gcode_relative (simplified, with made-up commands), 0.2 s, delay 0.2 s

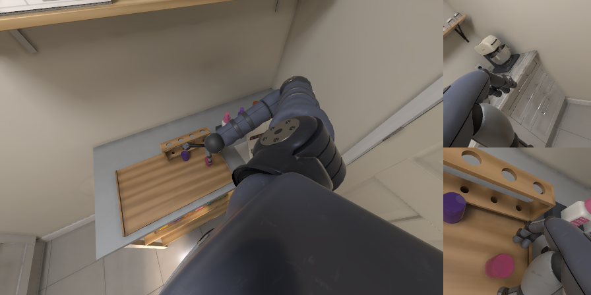R 371 -336 81, -3 13 -99, 68 -72 -12, 68, tips 15 6 124, 24 88 126, 6 88 126, -10 40 66, -21 39 60. L 429 419 391, 32 11 -94, -88 -32 -34, 96, tips 15 12 123, 21 -106 124, 4 -106 125, -13 -107 122, -28 -104 102. Base. Head -54 55. Camera 92 -58 706, 34 -46 -82, -81 -59 0

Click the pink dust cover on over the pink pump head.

T1 G91 G1 X-0.9 Y0.6 Z4.0 A-2.5 B-1.5 C10.2 S67.7
